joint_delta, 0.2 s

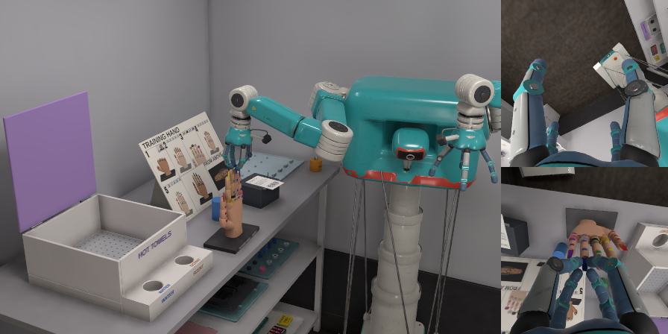R joints 89 -3 89 124 89 102 125, 313 -497 238, 0 -12 -99, 67 -74 9, 13, tips 0 -13 123, 13 0 123, 0 13 123, -13 0 123. L joints 103 46 -71 82 -73 101 -30, 488 148 348, 0 0 -100, 0 -100 0, 126, tips 0 73 123, 73 0 123, 0 -73 123, -73 0 123. Torso joints 456. Base. Camera 2011 64 921, -89 -27 -36, -29 96 0

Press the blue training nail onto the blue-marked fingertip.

R504504505497498500499501i500500500m500500500r499500500 L499500500501500499500500
